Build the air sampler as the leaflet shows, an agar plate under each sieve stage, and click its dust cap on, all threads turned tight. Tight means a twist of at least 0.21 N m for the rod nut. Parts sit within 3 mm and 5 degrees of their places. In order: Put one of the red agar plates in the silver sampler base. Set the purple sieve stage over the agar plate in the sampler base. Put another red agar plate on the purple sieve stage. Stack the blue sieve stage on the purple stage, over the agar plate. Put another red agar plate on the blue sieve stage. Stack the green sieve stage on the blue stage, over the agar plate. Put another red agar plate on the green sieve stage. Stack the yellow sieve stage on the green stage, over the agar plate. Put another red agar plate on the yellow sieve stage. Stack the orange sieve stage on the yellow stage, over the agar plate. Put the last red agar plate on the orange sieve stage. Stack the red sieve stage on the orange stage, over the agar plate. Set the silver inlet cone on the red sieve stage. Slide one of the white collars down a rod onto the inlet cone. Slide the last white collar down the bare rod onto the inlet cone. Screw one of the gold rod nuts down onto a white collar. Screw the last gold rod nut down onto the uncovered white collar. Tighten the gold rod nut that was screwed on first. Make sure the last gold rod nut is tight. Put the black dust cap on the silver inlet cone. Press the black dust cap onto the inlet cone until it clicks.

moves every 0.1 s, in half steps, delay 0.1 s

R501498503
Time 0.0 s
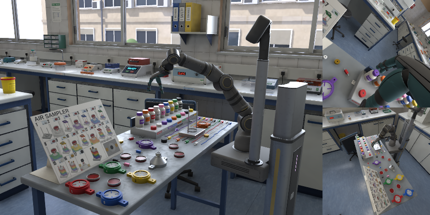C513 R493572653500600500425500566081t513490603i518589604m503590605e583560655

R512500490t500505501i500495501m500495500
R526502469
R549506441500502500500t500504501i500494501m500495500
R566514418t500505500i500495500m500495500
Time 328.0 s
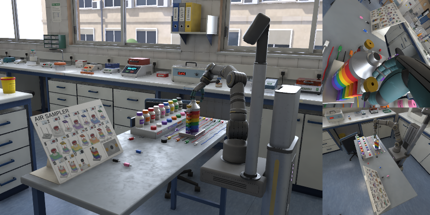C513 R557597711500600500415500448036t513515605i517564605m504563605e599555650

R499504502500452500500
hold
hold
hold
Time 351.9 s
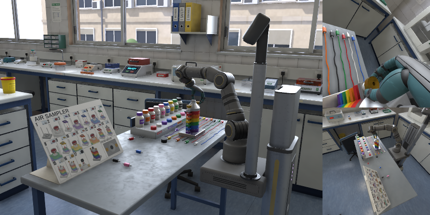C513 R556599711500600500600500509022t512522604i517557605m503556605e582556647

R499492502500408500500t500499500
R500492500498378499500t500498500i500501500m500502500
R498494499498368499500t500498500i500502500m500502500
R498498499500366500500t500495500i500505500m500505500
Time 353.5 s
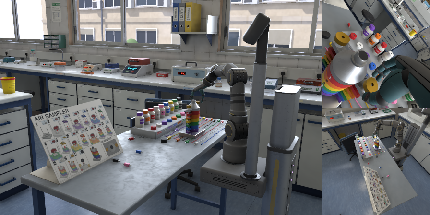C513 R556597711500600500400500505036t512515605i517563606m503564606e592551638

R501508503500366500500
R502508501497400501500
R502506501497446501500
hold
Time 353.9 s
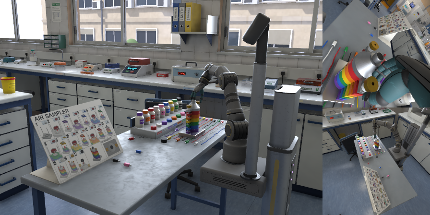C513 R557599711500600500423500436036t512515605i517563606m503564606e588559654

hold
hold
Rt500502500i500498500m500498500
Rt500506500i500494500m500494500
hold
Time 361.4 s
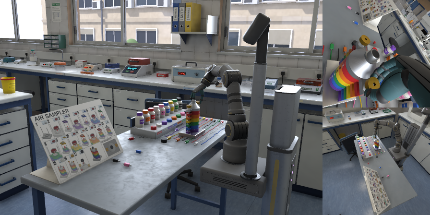C513 R556599710501600500400501495021t512522604i518555605m504556605e592551638

R497500503500632500500
R497500503500632500500
R499500504502630501500
R499500504502626501500
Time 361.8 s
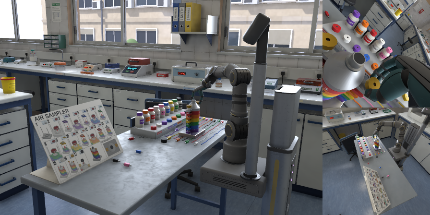C513 R556599710501600499422502562021t512522604i518555605m504557605e596548623

R499500504502624501500
R499500504502622501500t504519494m500493497
R501500504500624500500
R501500503501628498500
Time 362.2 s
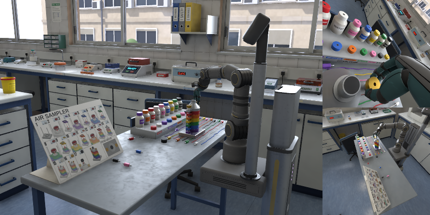C513 R556599711500600499496501600021t512523604i518556605m504557605e596548616

R501500503501632498500
R503500503501634498500
R503500503501634498500
R504500501501634498500e458534623
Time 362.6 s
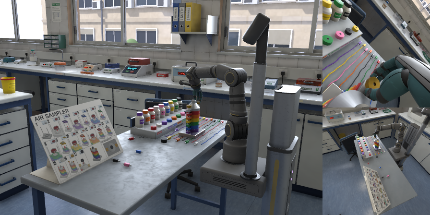C513 R556599711499600500563501578021t513523604i518556606m504557605e592548625

R502500501501630498500
R503500499500596500500
R501500498498552499500
hold
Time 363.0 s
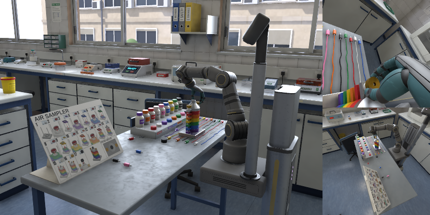C513 R556599711500600500598500518021t513523604i518556606m504557605e584555645

hold
hold
R501498498t501511497i499492498m500496499
R501496498500492500500t500502500i500499500m500499500
R501494496500454500500t500499500i500501500m500501500
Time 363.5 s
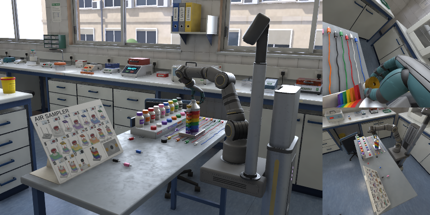C513 R556599711500600500599500514022t513522604i518556606m503557605e583556647

R501492496500412500500t500499500i500501500m500502500
R501492496500384500500t500499500i500502500m500502500
R501496498500374500500t499498500i500502500m500503500
R500498500500372500500t499495500i500506499m500505500
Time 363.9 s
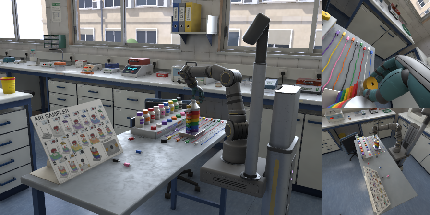C513 R556598711500600499578501562027t514520605i518559606m503559605e588551636

R500500500500374500500i499506499m500504500
R500498500502374501500i499503500
R501498503501374503500
R501498503501376503500i500499500
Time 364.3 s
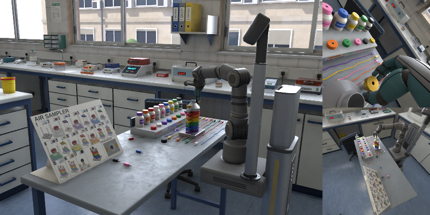C513 R556598710500600499500501600036t513515605i518564606m503563605e595548615

R501498504501378503500
R501498504502378501500
R499498504502374501500
R497500503502372501500
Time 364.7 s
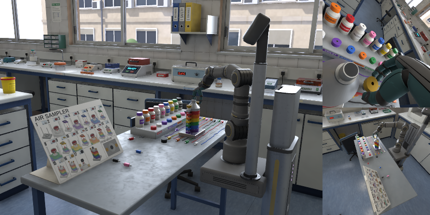C513 R557598711501600499431501573036t513515605i518563605m503564605e597548619

R497500503500372500500
R497500503500372500500
R499500502499372502500
R498504499499372502500
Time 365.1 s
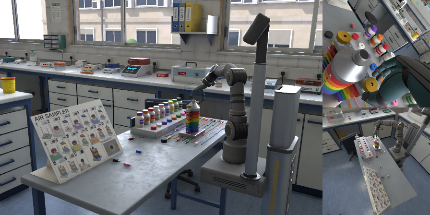C513 R556598711501600500400501501036t513515605i518564605m503564605e593550636

R500508500499378502500e480546608
R500508500500414500500
R502504501498456499500
hold
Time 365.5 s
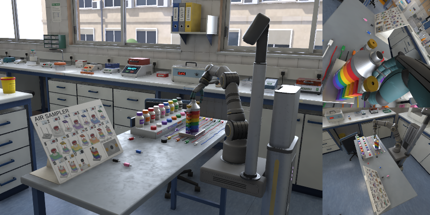C513 R556599711500600500416500446036t513515605i518564605m503564605e590557651

hold
hold
Rt500505500i500495500m500495500
hold
Rt500505500i500495500m500495500
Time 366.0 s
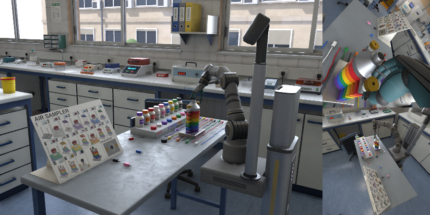C513 R556599711500600500416500445029t513518605i518560605m503560605e590557651

Rt500505500i500495500m500495500
Ri500495500m500495500
Rt499500500i500500499m500495500
Rt500505499i500496499m500499499
Rt501515496i500491497m500497498
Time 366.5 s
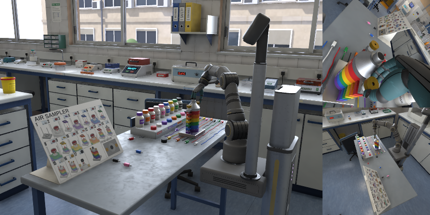C513 R556599711500600500416500446023t513521605i518557605m503556605e590557651

Rt502519494i499488497m500496498
Rm500495498
R499500502500520500500t501518495i499487497m501494498
R497500501502560501500
R497502501502598501500t502518494i500486496
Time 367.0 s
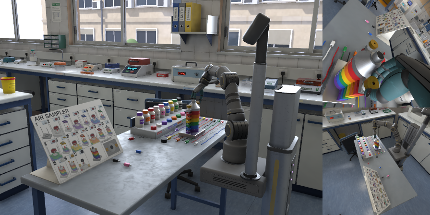C513 R556599711500600500410500457021t513522604i518557605m504555605e591555648

R497502501500618500500t502519494
R499502502500624500500t503520494
R499502502500624500500t504521493i499486496
R500502500500624500500t504523492i498486495m500494498
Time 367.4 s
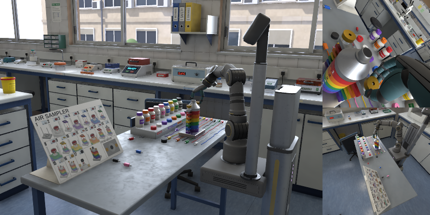C513 R556599711501600500405501531021t511522604i519556605m504555605e595549629

R500502500500624500500t505524492i498484495m500493498
R500502500502624501500
R499502502503622499500
R499502502501620498500t506523492i499483494m500492497
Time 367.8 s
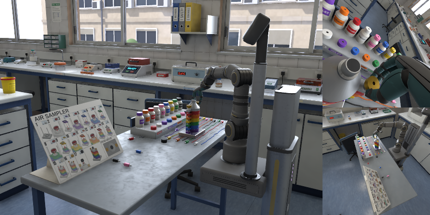C513 R557599711500600499446501584020t511523604i518557606m504556605e598548618

R499502502501622498500
R499502502501618498500
R501502503503606499500
R502502501501594498500t508523492
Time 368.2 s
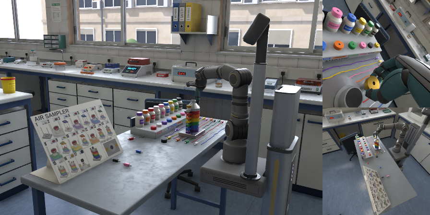C513 R556599711500600500523500597020t510523604i519556605m503555605e594548618

R502502501500586500500
R502502501498582499500
R500502500498582499500
R500502500499570497500t509524491
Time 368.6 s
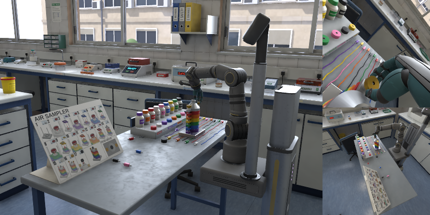C513 R556599711499600500563500578020t511523604i519556605m503555605e592548626

R500502500499546497500
hold
hold
hold
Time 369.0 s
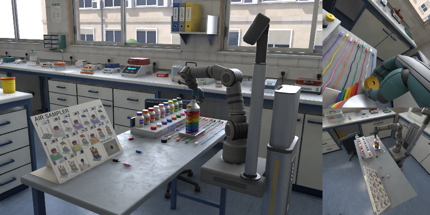C513 R556599711500600500581500559020t511523604i519556605m503555605e588550634

R499500502498526499500
R499500502498546499500
R499502502500544500500t509523491
R499502502500524500500
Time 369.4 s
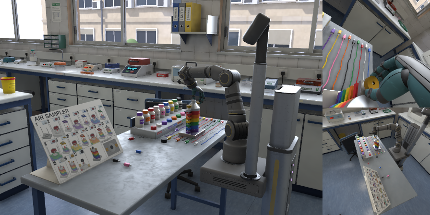C513 R556599711500600500590500544020t511523604i519556605m503555605e587551638

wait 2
Rt510524491
Rt508518494i498487496m500495498
R499500502t503506499i499495499m500498500
R499498502500494500500t500499500i500501500m500501500
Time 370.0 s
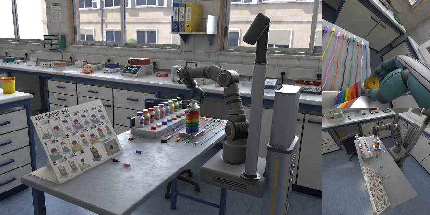C513 R556599711500600500592500539020t511523604i519556605m503555605e586552640

R499494502500456500500t500499500i500501500m500501500
R500492500500412500500t501499500i500502500m500502500
R500492500500382500500t501498500i500502500m500502500
R500494500500372500500t500495500i500505500m500506500
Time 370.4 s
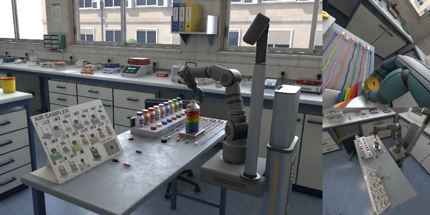C513 R556599711500600500574500567026t511520604i519559606m503558606e590549629

R500498500500370500500t501492500i499507500m501508500
R499498502500370500500t501495500i499504500m500506500
R501498503501374503500m500502500
R501498504501378503500
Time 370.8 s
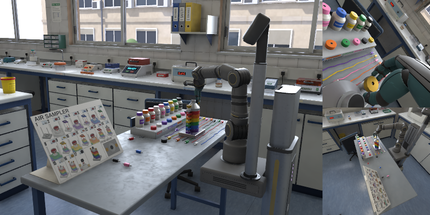C513 R556599711501600499512501599038t512514604i519565606m503565606e595548617

R501498504501380503500
R499498504502378501500i499500500
R497498503500374500500
R497500503502370501500
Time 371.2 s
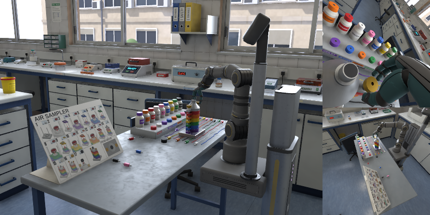C513 R557598711500600499441501580038t512514604i518565606m503565606e598548617

R497502503501368503500
R497506501501370503500
R497506501499400502500
R499506502500444500500
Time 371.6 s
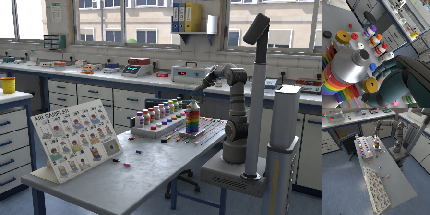C513 R556598711500600500401500513038t512514604i517565606m503565606e593550633

R500502500
hold
hold
Rt500501500i500498500m500498500
